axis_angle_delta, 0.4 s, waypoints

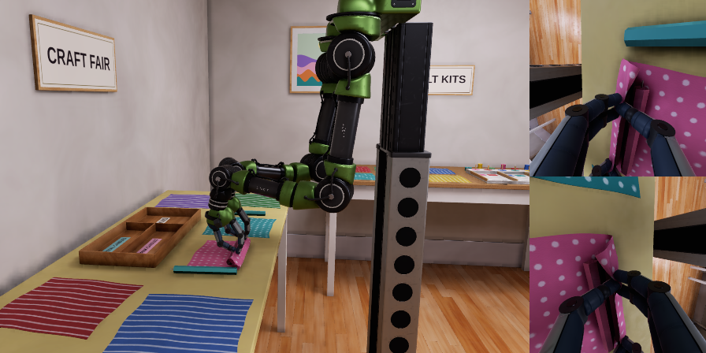R 404 -7 848, -46 0 -89, -89 4 46, 0, tips 0 -5 144, 12 3 146, -12 4 146. L 409 127 847, -45 0 -89, 89 -2 -45, 0, tips 0 5 145, 12 -3 146, -12 -4 147. Base. Camera 232 1443 1326, 7 -98 -18, -100 -7 1

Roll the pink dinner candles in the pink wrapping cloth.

right position: 2.1 0.0 -0.2; rotation: 0.04 1.00 0.07 6.8; thumb: 0.0 2.7 -1.7; index: 0.0 -2.2 -1.3; middle: 0.0 -2.3 -1.3
left position: 2.1 0.1 -0.2; rotation: 0.01 1.00 -0.01 7.1; thumb: 0.0 -2.9 -1.9; index: 0.0 2.2 -1.3; middle: 0.0 2.2 -1.3
